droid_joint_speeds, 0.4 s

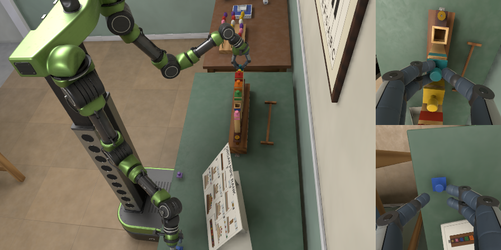R joints 38 -3 85 -35 -59 -118, 364 -508 81, 0 0 -100, -4 100 0, 26, tips 0 -22 146, 12 20 147, -12 20 147. L joints 27 20 94 17 -78 157, 592 436 304, -1 -3 -100, 100 2 -1, 9, tips 0 13 144, 12 -13 145, -12 -13 146. Torso joints 782. Base. Camera 695 -962 1481, -21 62 -76, 98 16 -14

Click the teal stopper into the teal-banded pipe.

[0.00, 0.00, 0.00, 0.00, 0.00, 0.00, 0.80, 0.000, 0.000, 0.000, 0.000, 0.000, 0.000, 0.000, 0.000, 0.000, 0.00, -0.03, -0.09, 0.01, 0.11, -0.04, 1.00, 0.000, 0.000, 0.000, 0.000, 0.000, 0.000, 0.000, 0.000, 0.000, 0.000, 0.000, 0.000, 0.000]
